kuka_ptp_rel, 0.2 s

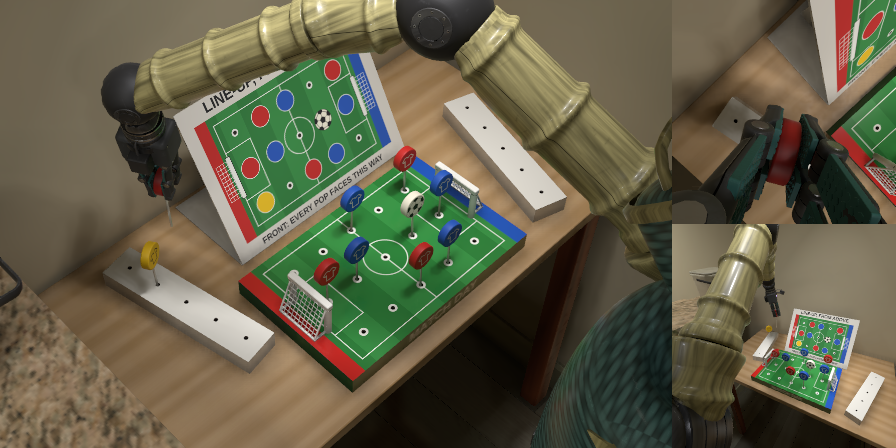R joints 127 -4 20 72 -30 -59 100, 912 -44 246, 8 -18 -98, -93 -38 -1, 14. Torso joints 668. Camera 10 686 1462, 39 -52 -76, -79 -61 0

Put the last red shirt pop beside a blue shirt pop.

PTP_REL {A1 3.09, A2 1.72, A3 -1.47, A4 7.33, A5 -0.46, A6 3.31, A7 5.21}
GRIP(11.5)
